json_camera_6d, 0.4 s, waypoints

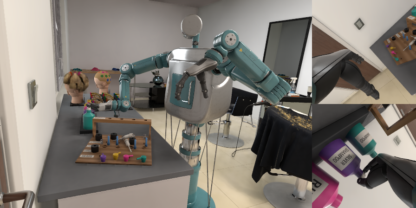R -420 4 1285, -96 -21 18, -22 18 -96, 6, tips 15 33 124, 15 64 125, 7 45 64. L 131 -31 736, -6 97 24, 93 -3 36, 96, tips 15 12 123, 21 -106 124, 4 -106 125. Base. Camera 476, 6 -97 -24
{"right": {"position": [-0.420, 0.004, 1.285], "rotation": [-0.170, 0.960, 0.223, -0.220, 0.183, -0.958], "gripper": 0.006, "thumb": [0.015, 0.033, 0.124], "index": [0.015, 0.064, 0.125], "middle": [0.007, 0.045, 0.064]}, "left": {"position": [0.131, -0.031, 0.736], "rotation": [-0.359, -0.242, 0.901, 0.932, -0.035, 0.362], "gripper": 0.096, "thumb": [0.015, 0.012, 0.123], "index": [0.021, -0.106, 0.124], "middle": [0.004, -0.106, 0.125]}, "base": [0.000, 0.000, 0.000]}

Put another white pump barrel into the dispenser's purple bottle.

{"right": {"position": [-0.419, 0.005, 1.285], "rotation": [-0.169, 0.960, 0.223, -0.220, 0.184, -0.958], "gripper": 0.010, "thumb": [0.015, 0.031, 0.124], "index": [0.015, 0.066, 0.126], "middle": [0.007, 0.045, 0.065]}, "left": {"position": [0.131, -0.031, 0.736], "rotation": [-0.359, -0.242, 0.901, 0.932, -0.035, 0.362], "gripper": 0.096, "thumb": [0.015, 0.012, 0.123], "index": [0.021, -0.106, 0.124], "middle": [0.004, -0.106, 0.125]}, "base": [0.000, 0.000, 0.000]}
